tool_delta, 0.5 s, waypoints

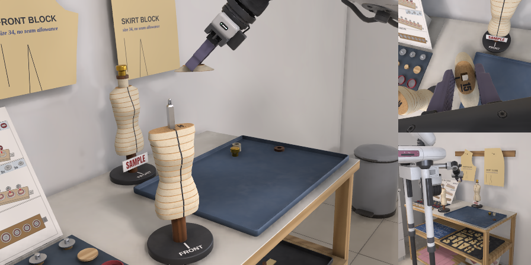R -16 118 875, -69 71 16, 22 0 97, 30. Base. Camera 1213, -2 30 95, 100 5 0

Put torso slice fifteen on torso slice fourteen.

R504387498549500451497 B500500500
